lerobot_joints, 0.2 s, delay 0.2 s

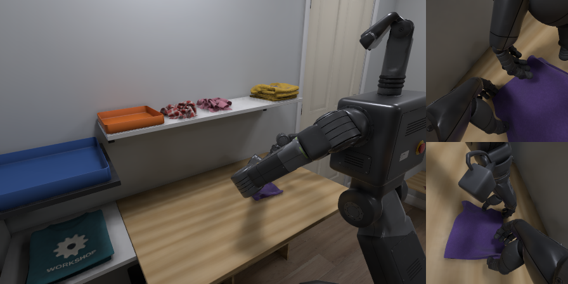R joints 52 16 -68 70 62 -58 -11, 494 -3 834, -14 -8 -99, 52 84 -14, 44, tips 15 17 124, 21 76 125, 4 76 125, -12 77 121, -28 79 109. L joints 44 29 -72 82 20 -54 51, 524 121 796, 2 5 -100, -98 20 -1, 70, tips 14 -5 125, 21 -89 126, 4 -90 125, -13 -88 122, -27 -89 109. Torso joints 389. Base. Camera -360 841 1493, 81 -47 -35, -52 -85 -5
{"right_j1.pos": 51.5, "right_j2.pos": 16.2, "right_j3.pos": -67.9, "right_j4.pos": 70.1, "right_j5.pos": 62.1, "right_j6.pos": -57.9, "right_j7.pos": -11.3, "right_grip.pos": 46, "right_thumb_x.pos": 15.1, "right_thumb_y.pos": 17.5, "right_thumb_z.pos": 124.3, "right_index_x.pos": 21.4, "right_index_y.pos": 75.9, "right_index_z.pos": 125.1, "right_middle_x.pos": 3.8, "right_middle_y.pos": 76.5, "right_middle_z.pos": 125.1, "right_ring_x.pos": -12.0, "right_ring_y.pos": 77.1, "right_ring_z.pos": 121.4, "right_little_x.pos": -27.9, "right_little_y.pos": 78.6, "right_little_z.pos": 108.8, "left_j1.pos": 44.2, "left_j2.pos": 28.7, "left_j3.pos": -71.6, "left_j4.pos": 82.1, "left_j5.pos": 20.5, "left_j6.pos": -53.7, "left_j7.pos": 51.2, "left_grip.pos": 72, "left_thumb_x.pos": 14.1, "left_thumb_y.pos": -5.4, "left_thumb_z.pos": 124.9, "left_index_x.pos": 20.6, "left_index_y.pos": -89.4, "left_index_z.pos": 126.0, "left_middle_x.pos": 4.1, "left_middle_y.pos": -90.3, "left_middle_z.pos": 125.2, "left_ring_x.pos": -12.7, "left_ring_y.pos": -88.0, "left_ring_z.pos": 122.0, "left_little_x.pos": -27.3, "left_little_y.pos": -89.2, "left_little_z.pos": 109.0, "t1.pos": 388.8, "forward.pos": 0.0, "left.pos": 0.0, "turn_left.pos": 0.0}

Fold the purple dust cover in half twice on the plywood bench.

{"right_j1.pos": 51.6, "right_j2.pos": 16.2, "right_j3.pos": -67.9, "right_j4.pos": 70.1, "right_j5.pos": 62.1, "right_j6.pos": -57.9, "right_j7.pos": -11.4, "right_grip.pos": 45, "right_thumb_x.pos": 15.0, "right_thumb_y.pos": 17.6, "right_thumb_z.pos": 124.3, "right_index_x.pos": 21.4, "right_index_y.pos": 75.9, "right_index_z.pos": 125.1, "right_middle_x.pos": 3.8, "right_middle_y.pos": 76.3, "right_middle_z.pos": 125.0, "right_ring_x.pos": -11.9, "right_ring_y.pos": 77.0, "right_ring_z.pos": 121.5, "right_little_x.pos": -27.9, "right_little_y.pos": 78.6, "right_little_z.pos": 108.8, "left_j1.pos": 43.6, "left_j2.pos": 27.9, "left_j3.pos": -71.2, "left_j4.pos": 81.4, "left_j5.pos": 19.2, "left_j6.pos": -54.5, "left_j7.pos": 52.8, "left_grip.pos": 50, "left_thumb_x.pos": 15.7, "left_thumb_y.pos": -18.4, "left_thumb_z.pos": 124.3, "left_index_x.pos": 20.5, "left_index_y.pos": -79.8, "left_index_z.pos": 125.7, "left_middle_x.pos": 4.1, "left_middle_y.pos": -82.4, "left_middle_z.pos": 125.2, "left_ring_x.pos": -12.7, "left_ring_y.pos": -79.8, "left_ring_z.pos": 121.6, "left_little_x.pos": -27.3, "left_little_y.pos": -81.8, "left_little_z.pos": 109.0, "t1.pos": 388.6, "forward.pos": -0.2, "left.pos": 0.0, "turn_left.pos": 0.0}
